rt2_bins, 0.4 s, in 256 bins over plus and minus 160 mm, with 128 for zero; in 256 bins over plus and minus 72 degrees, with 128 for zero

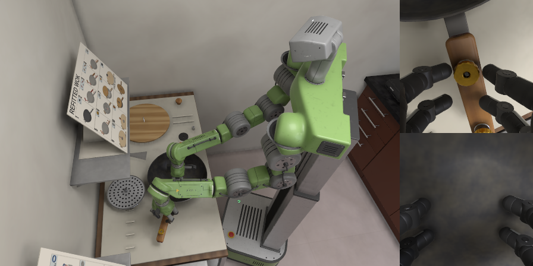R 490 148 30, 1 1 -100, -28 96 1, 70, tips 18 -43 146, 18 44 146, -18 43 146, -18 -43 146. L 470 377 104, 0 0 -100, -99 16 0, 30, tips 18 23 146, 18 -23 147, -18 -22 147, -18 22 146. Base. Camera 200 825 1327, 16 -61 -78, -96 -29 2

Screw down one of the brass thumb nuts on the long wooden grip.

0 128 128 128 128 128 128 113 128 128 128 128 128 128 128 128 128 128 129 129 117 124 128 128 128 214 195 128 128 128 128 128 128 128 128 128 128 128 128 128 128 128
